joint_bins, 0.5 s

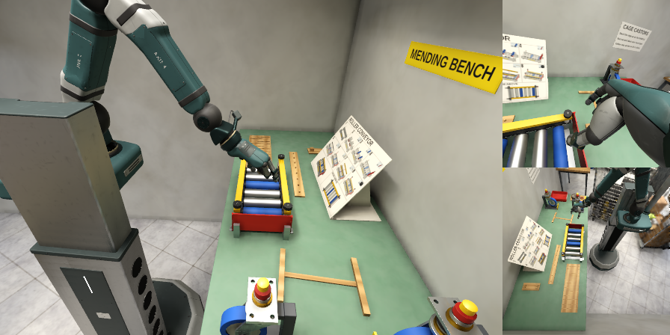R joints 94 18 129 -12 40, 54 -519 241, 37 -27 -89, -58 -82 1, 47, tips 15 4 125, 15 89 125, 7 44 74. Torso joints 750. Base. Camera -595 -532 654, 85 7 -52, 9 -100 2

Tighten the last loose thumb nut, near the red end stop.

128 126 129 129 128 125 128 128 128 128 128 128 128 128 128 128 128 128 128
